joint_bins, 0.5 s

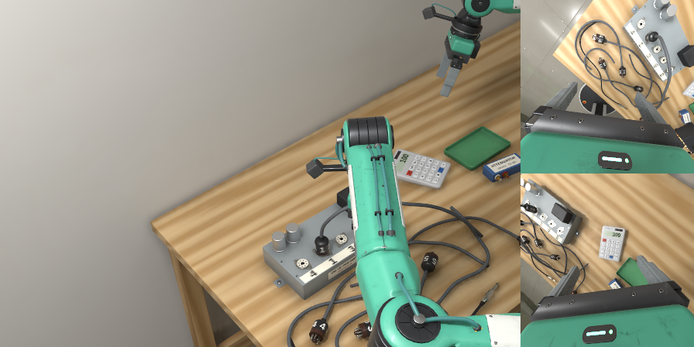R joints 10 99 -9 103 111 -70 1, 506 -538 250, 27 26 -93, 17 -96 -22, 110. L joints 99 19 -85 91 99 -97 73, 578 16 294, 0 0 -100, 0 -100 0, 110. Torso joints 632. Camera 392 940 1262, 29 -70 -66, -95 -30 -10

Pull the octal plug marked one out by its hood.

188 72 73 126 110 148 90 255 128 128 128 128 128 128 128 255 128
